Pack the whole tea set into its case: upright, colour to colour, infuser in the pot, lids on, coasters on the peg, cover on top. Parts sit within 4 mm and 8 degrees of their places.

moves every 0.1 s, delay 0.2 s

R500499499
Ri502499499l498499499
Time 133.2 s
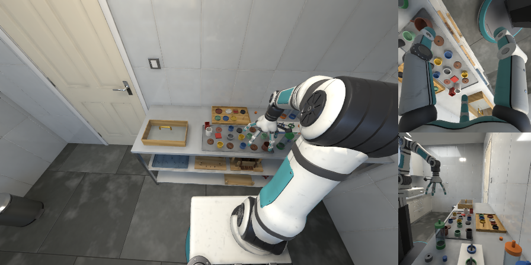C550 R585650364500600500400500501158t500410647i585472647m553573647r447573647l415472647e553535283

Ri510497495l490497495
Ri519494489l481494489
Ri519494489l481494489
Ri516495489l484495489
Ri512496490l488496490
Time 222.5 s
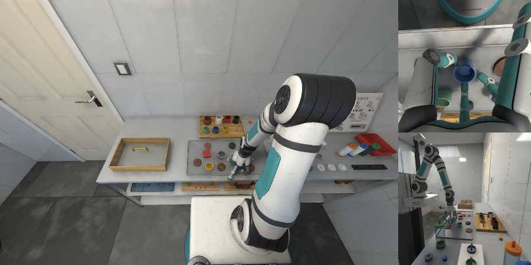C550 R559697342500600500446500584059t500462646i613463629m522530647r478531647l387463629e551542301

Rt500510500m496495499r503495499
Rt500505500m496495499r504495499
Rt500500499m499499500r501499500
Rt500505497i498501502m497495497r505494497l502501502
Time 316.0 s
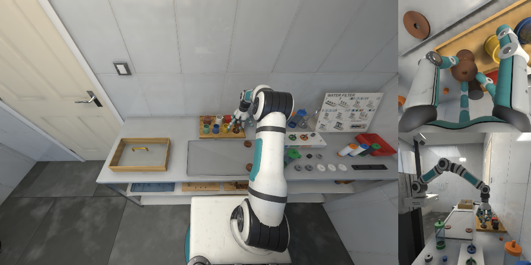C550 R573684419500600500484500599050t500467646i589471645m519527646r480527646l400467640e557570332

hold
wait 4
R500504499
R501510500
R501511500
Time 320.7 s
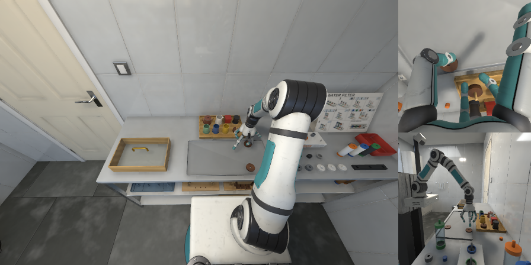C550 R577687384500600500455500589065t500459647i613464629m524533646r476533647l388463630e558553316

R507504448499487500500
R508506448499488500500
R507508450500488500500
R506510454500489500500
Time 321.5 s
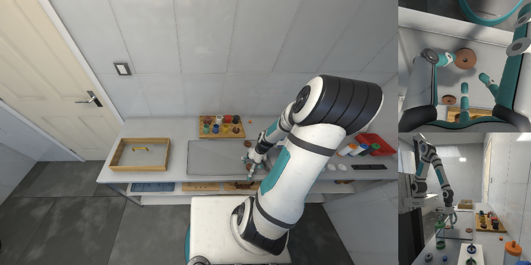C550 R582694344500600500427500568065t500459647i613464629m524533646r476533647l388463630e561542299

hold
hold
hold
hold
hold
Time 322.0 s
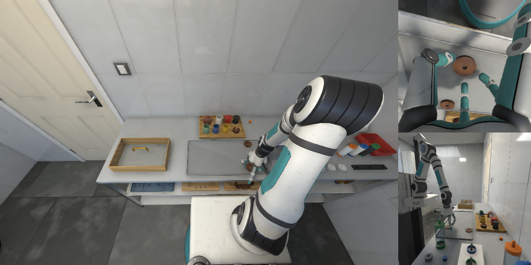C550 R582696342500600500426500567065t500459647i613464629m524533646r476533647l388463630e562543300

hold
R500506500
R500511500
R500511500
R500508499
R500506498
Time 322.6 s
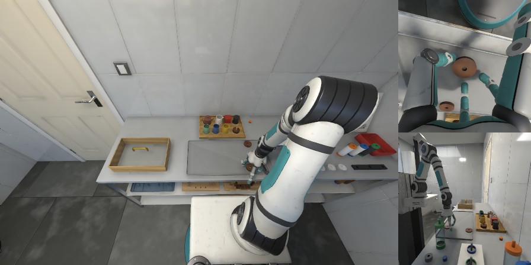C550 R582699342500600500426500567065t500459647i613464629m524533646r476533647l388463630e563544302

R500503499
hold
hold
Rt500503500m498498500r502498500
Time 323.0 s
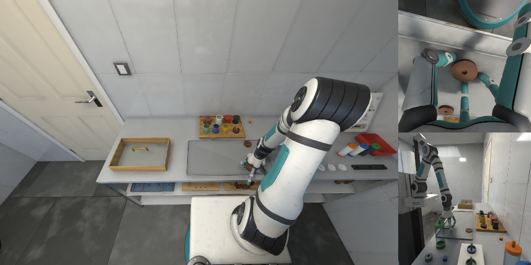C550 R582701342500600500426500567065t500459646i613464629m524533646r476533646l388463630e564546304

Rt500507500m496495500r504495500
Rt500510500m494492500r506492500
Rt500502500m499498500r501498500
Rt500506498i497501503m497496499r503495499l503501503
Rt500508496i494502505m496494497r504494497l506502505
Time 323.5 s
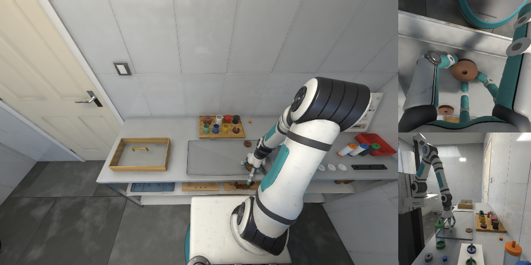C550 R582701342500600500426500567053t500466647i613464629m521528646r480528646l388463630e564546304

hold
Rt500507498i494502505m496494498l506502505
Ri494502505l506502505
Ri494502505l506502505
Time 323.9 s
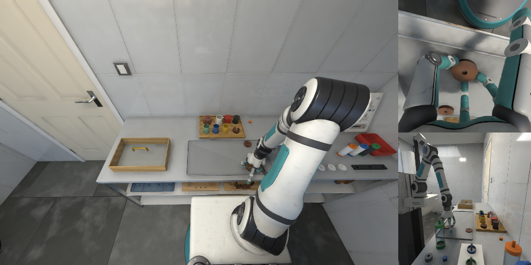C550 R582701342500600500426500567050t500467645i607465634m520527646r481527646l393465634e564546304

R500494502500499500500i494502504l506502504
R499484507500498500500i494502504m496495498l506502504
R498476518500497500500
R496473532500495500500i494502504l506502503
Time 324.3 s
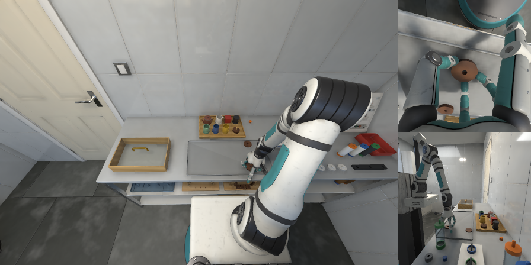C550 R582700343500600500425500566050t500467646i601468639m520527646r481527646l400467639e564546304

R494475544500492500500
R494479550500491500500
R493484553500491500500l505502502
R493488554500491500500
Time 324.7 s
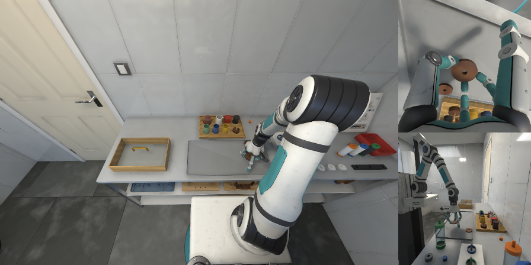C550 R580689358500600500419500559050t500467646i595470643m520527646r481527646l406469643e560543302

R493492554500490500500
R493494554501490501500
R493495554501491501500
R493497554501491500500
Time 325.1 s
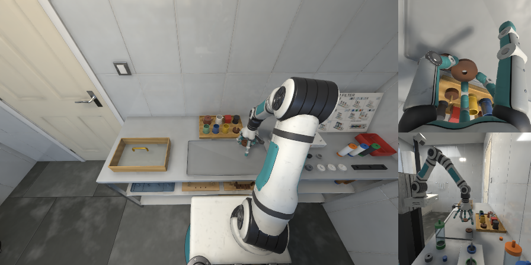C550 R577685382500600499412501547050t500467646i594470644m520527646r481527646l410471644e558549311

R493499554501491500500
R493499552501491500500
R495499543501492500500
R497499530501494500500
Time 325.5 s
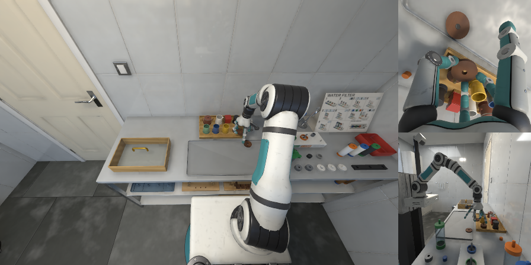C550 R574684406500600499406500534050t500467646i594470644m520527646r481527646l410471644e557560323

R498499518501497500500
R499499509
R500499504501499500500
hold
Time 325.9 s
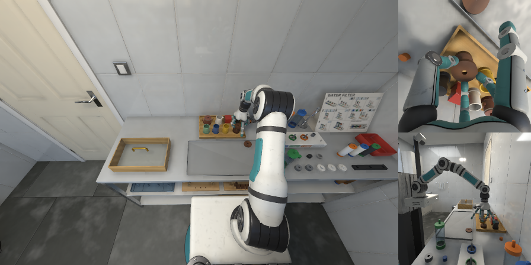C550 R573684418500600499404500527050t500467646i594470644m520527646r481527646l410471644e557570331

hold
hold
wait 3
R500504499
R500510500
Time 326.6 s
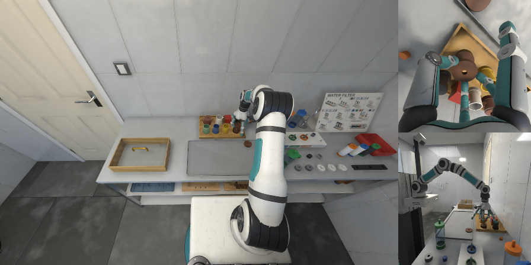C550 R573684419500600500404500526050t500467646i594470644m520527646r481527646l410471644e557570332

R500512500
R500510499
R500510498
R501511499
